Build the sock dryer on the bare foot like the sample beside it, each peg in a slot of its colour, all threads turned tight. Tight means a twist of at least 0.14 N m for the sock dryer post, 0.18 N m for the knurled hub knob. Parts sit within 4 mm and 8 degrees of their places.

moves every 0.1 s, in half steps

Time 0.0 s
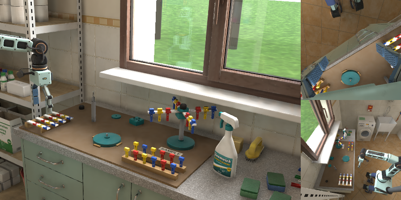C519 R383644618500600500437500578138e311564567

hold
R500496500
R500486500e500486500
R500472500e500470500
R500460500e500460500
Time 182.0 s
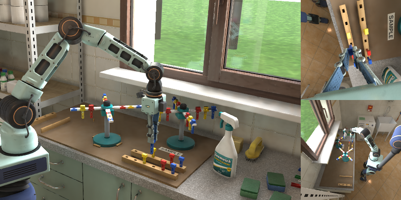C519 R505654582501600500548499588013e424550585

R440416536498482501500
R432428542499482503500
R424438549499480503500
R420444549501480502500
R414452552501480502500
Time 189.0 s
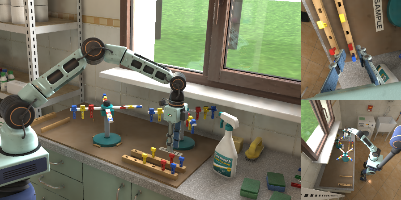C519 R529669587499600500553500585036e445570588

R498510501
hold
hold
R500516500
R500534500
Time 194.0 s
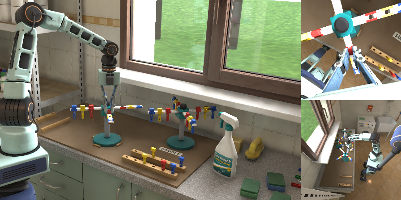C519 R456645629500600501597500523013e387539588

R498514501
hold
hold
R498508501
R498502501498500501517
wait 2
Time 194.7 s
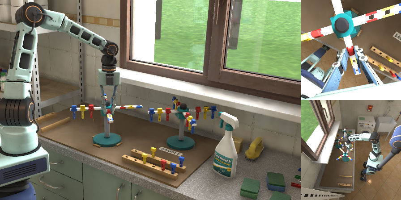C519 R456645629500600500597500523028e386539588

hold
R500496500
R502476499500498500500
R509460495500496500506
R533464482500488500500
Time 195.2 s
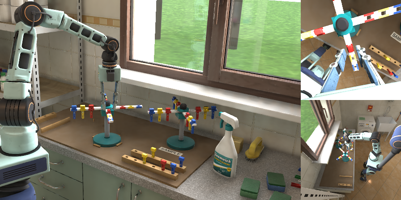C519 R457639628500600500597500525036e386538586

R561484466500480500500
R581506457500472500500
R590520452500466500500
R588530453500464500500
R587536454501464497500
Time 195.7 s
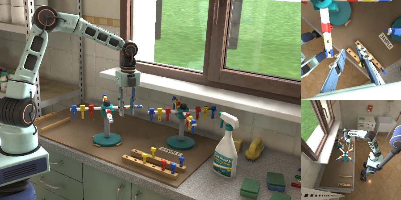C519 R480643616499600500585501552036e399543591

R583538456501464497500
R580542455501464497500
R579548456501464497500
R579554456501464497500
R574562461502466499500
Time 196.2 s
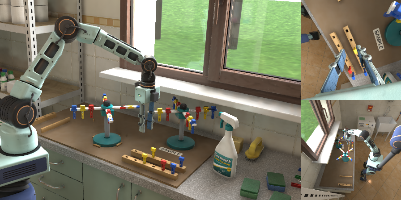C519 R501656604500600500563500578036e419552594

R564568467500472500500
R538562479499482498500
R514548492501490497500
R500526500
R500508500
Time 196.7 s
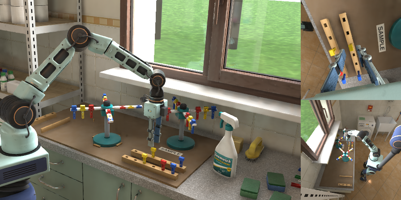C519 R509669600500600500553500585036e430560594

hold
hold
R498518501
R500534500500498500500
R500538500
R501528502
